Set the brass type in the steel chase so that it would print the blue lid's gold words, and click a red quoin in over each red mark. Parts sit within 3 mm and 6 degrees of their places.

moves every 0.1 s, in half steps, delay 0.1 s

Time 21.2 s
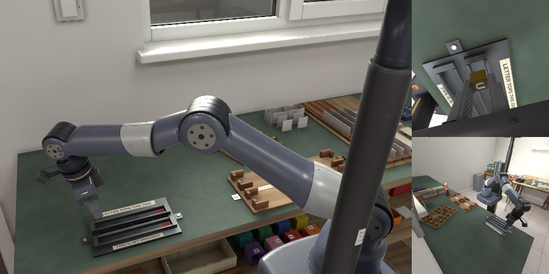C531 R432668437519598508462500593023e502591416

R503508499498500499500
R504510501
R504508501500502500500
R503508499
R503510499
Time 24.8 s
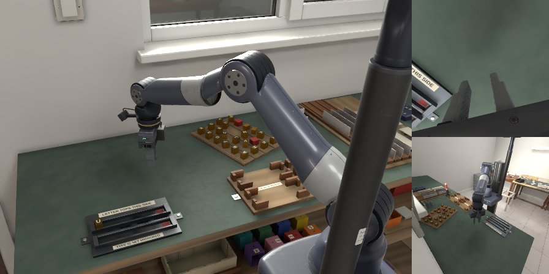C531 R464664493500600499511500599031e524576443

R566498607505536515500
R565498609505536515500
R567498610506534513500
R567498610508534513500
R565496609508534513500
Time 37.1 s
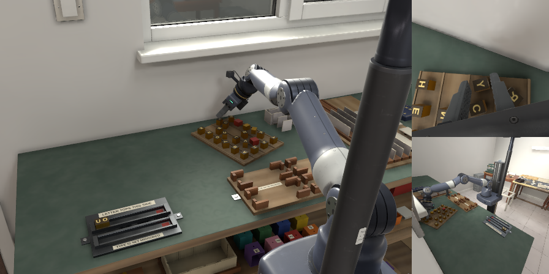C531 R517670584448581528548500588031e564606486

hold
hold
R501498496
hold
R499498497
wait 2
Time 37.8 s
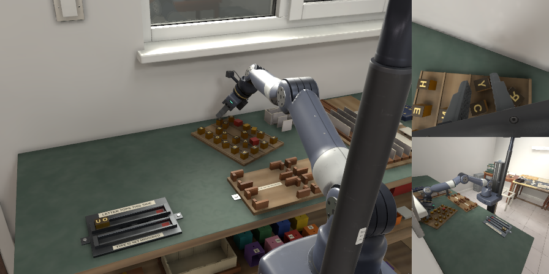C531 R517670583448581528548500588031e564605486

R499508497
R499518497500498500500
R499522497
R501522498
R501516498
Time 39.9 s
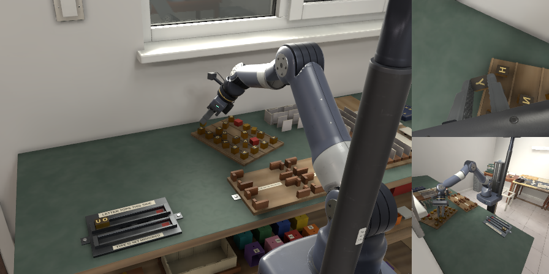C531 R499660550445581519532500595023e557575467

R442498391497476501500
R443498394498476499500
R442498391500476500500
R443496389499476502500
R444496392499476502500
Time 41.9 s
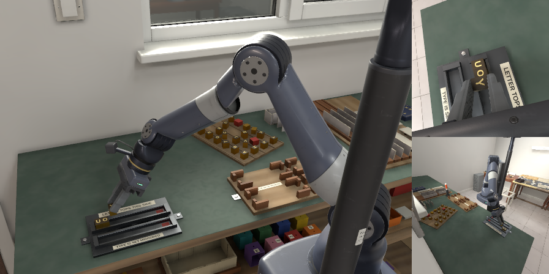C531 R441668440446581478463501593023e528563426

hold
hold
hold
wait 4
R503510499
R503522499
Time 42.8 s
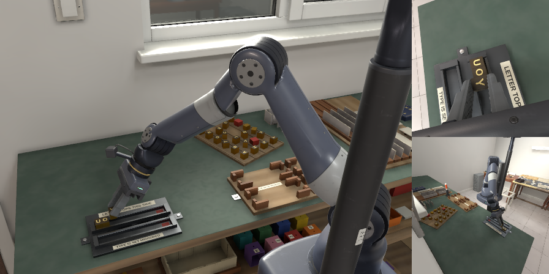C531 R441670440446581478462501593023e527564427

R503526499
R503522499
R501516498
R498508499
R497502498
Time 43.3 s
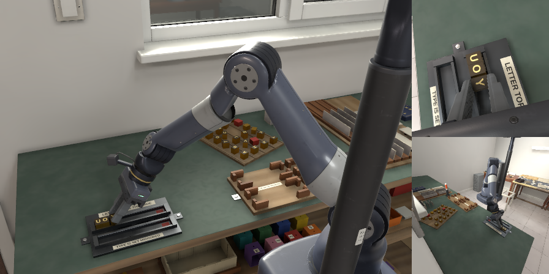C531 R441676440446581478462501593023e524567428

R497500498
hold
R503500499500500500510
R503500499500500500508
hold
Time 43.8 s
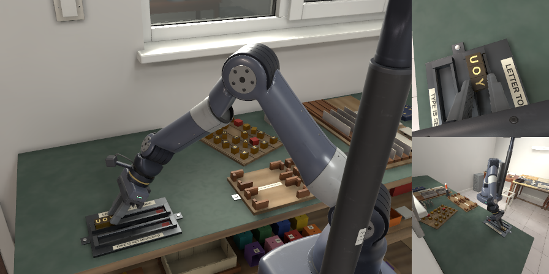C531 R440676440446581478462501593027e523567428

hold
hold
hold
R501480498
R503460502
R520446520501502498500
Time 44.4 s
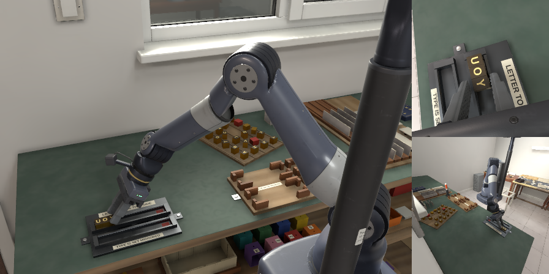C531 R440674440446581477462501593031e524567428

R539442542502504497500
R562458566502506494500
R577480586503510492500
R585494593504512491500
R585498596503512488500
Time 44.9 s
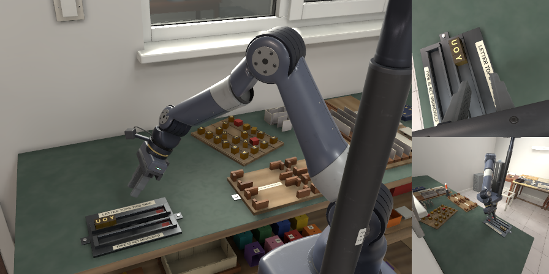C531 R454664456449584482468501595031e535559430

R586500595504514486500
R585500593504516486500
R585500593504516486500
R585500596504518483500
R586498595504518483500
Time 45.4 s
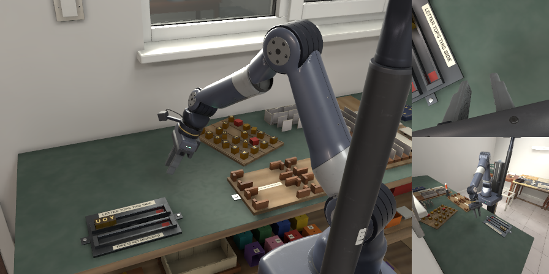C531 R477664483458590492482501598031e545558438

R586500595502518482500
R586500595502520482500
R585500596502520482500
R585498593501518484500
R585500593501518484500
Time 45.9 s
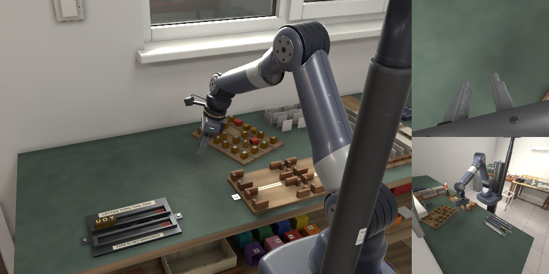C531 R500664509473596499500501600031e552560448

R585500593499518483500
R585498593499518483500
R583498592500516486500
R585498593500516486500
R585500593498514484500
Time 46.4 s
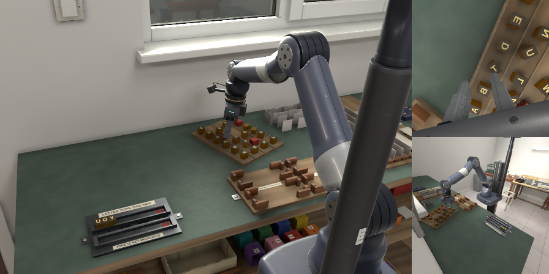C531 R523664535487599502517501599031e557569461

R583500592499514487500
R584500591498512489500
R582502587499510490500
R567514573500508493500
R549526556501506496500
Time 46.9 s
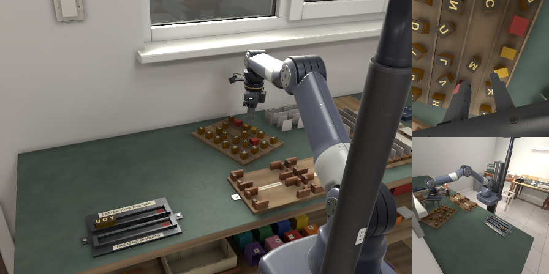C531 R545665560498600500528500596031e564588478

R528530530
R509526508
R500514500
hold
hold
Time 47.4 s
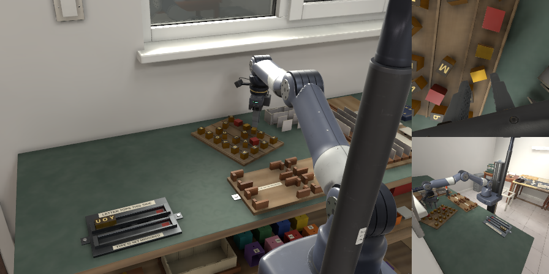C531 R550671566500600500530500595031e566600484

hold
hold
hold
R499498497
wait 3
R501508498
R501518498500502500500
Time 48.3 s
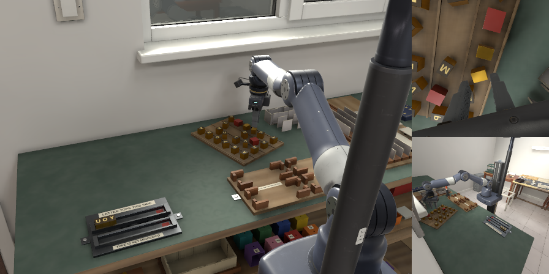C531 R550671566500600500530500596031e566599484

R501524498
R499522497
R499516497
R501508498500502500469
hold
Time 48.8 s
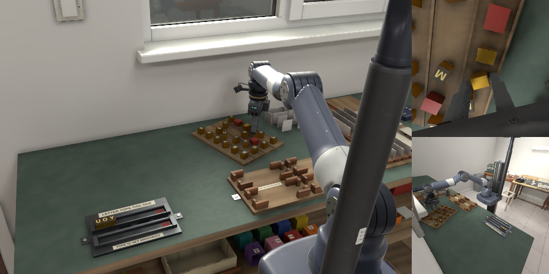C531 R550677566500600500530500595031e565601484

R501500498
hold
R501494498
R501470498
R498444496
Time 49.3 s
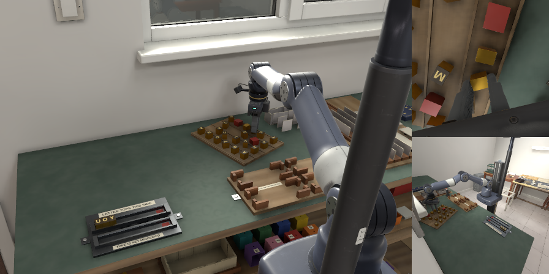C531 R550676566500600500531500595023e565601485

R484430480500498500500
R465434458500494500500
R444456432500492500500
R427480414500490500500
R419494404498488499500
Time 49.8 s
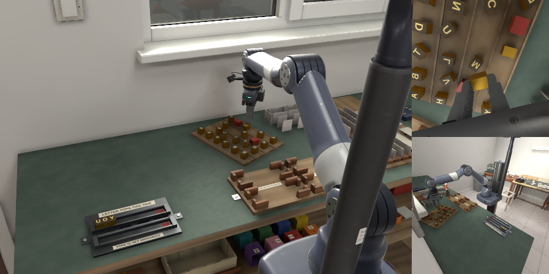C531 R541662555500600500527500596023e563587477

R419496404498486499500
R421498405500486500500
R421498405499484502500
R419498404499482502500
R421498405500482500500
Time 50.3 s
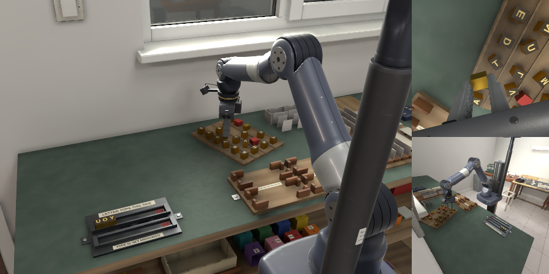C531 R518662529500600500513500599023e553570461

R422496407500482500500
R422496407499482502500
R421498405497482501500
R421498405498482499500
R421498405500482500500
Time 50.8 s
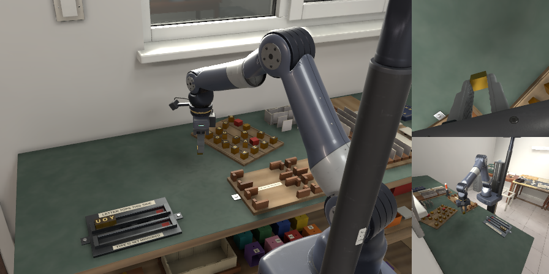C531 R496662503501600500496500600023e544563447

R421498405499480502500
R422498404499482502500
R421498405499482502500
R421498405500482500500
R421498405500484500500
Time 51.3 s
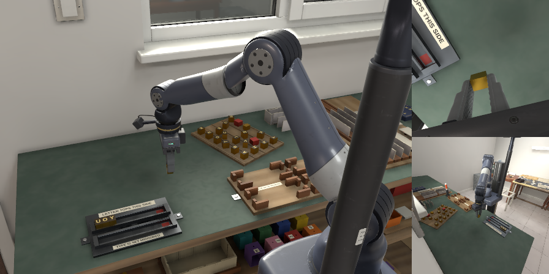C531 R474662477501600500478500598023e535562435

R422496407499486502500
R422498406499486502500
R424502408499488502500
R426506409499490502500
R442522428500492500500
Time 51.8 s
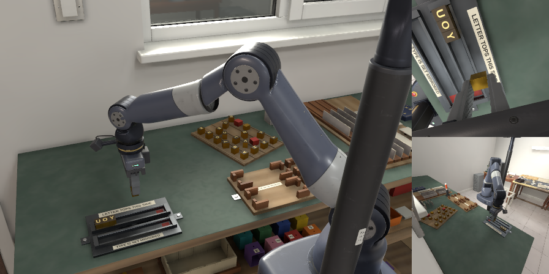C531 R453662451501600500465500594023e524566424

R461536450500494500500
R482538476
R496528495
R503516499
hold
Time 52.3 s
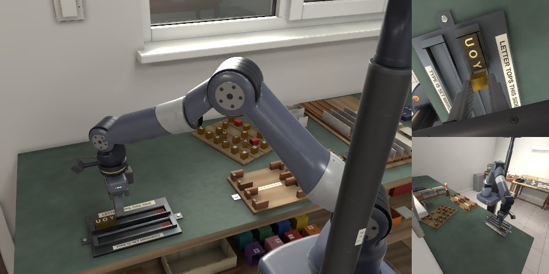C531 R445671442501600500462500593023e516572420

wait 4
R503498502
hold
hold
hold
R503508499
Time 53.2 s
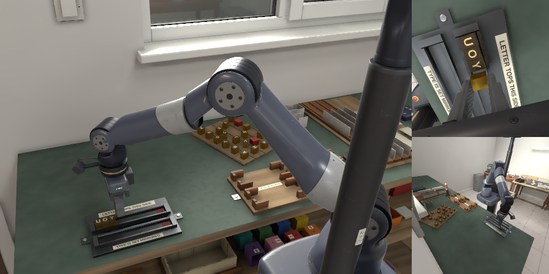C531 R445671442501600500462500593023e516572420

R504518501
R504524501
R503522499
R501516498
R498508499
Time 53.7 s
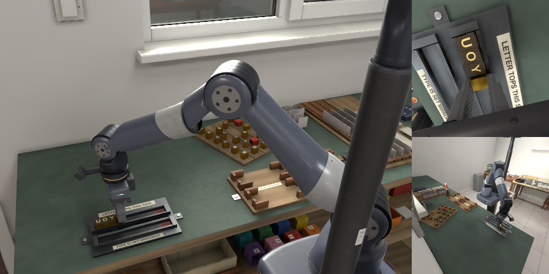C531 R446677442501600500462500593023e514574421

R498502499
R497500498
hold
R501498498498500499510
R503498499500500500508
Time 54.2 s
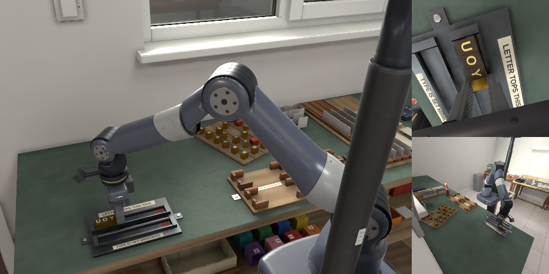C531 R445678442501600500462501593023e513575421

hold
hold
hold
hold
R501482498
R505462503
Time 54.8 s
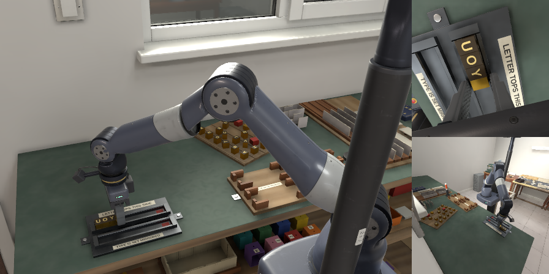C531 R445677442501600500462501593031e513575421

R522446521
R544440543500496500500
R566458567500492500500
R583480585500490500500
R592494593500488500500
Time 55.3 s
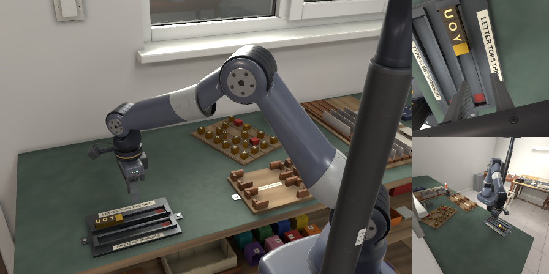C531 R456665453501600500459500591031e522567424

R594498594500486500500
R593500596500484500500
R592498593500484500500
R592498593500484500500
R592498593501482498500
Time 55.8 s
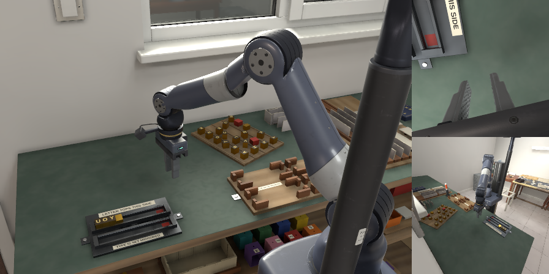C531 R480665479500600499446501584031e535562435

R594498594503482499500
R592498593502482501500
R592500593500482500500
R592500593501482498500
R593498592501482498500
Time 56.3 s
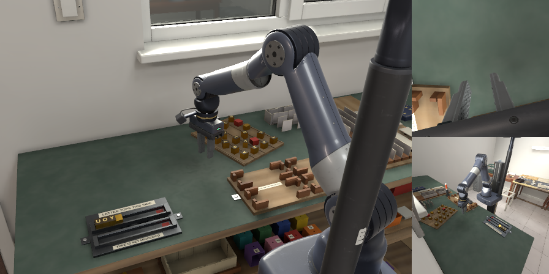C531 R505665506500600499433501574031e546562447

R591498591500482500500
R593500592500482500500
R592498593503482499500
R592498593503484499500
R592498593500486500500
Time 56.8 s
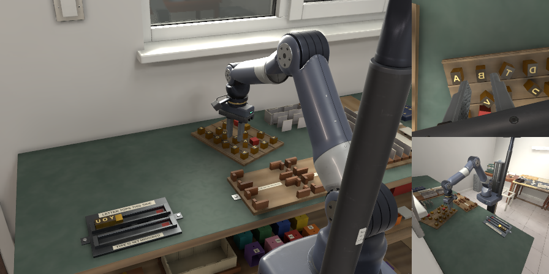C531 R530665532500600500421500561031e556568460

R592500593500488500500
R590502589503488499500
R575508572503490499500
R558518557
R531524532500498500500
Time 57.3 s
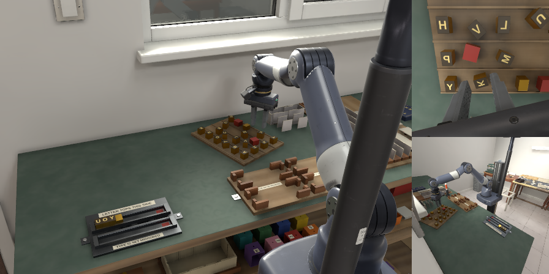C531 R553667555500600500415500552031e567582475

R511524509
R499514497
hold
hold
hold
hold
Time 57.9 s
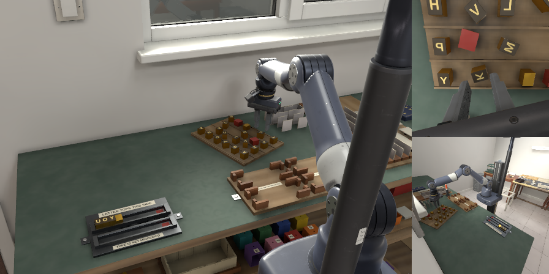C531 R555671558500600500415500552031e568587478

hold
R499500497
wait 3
R499506497
R499516497
R501524498500498500500
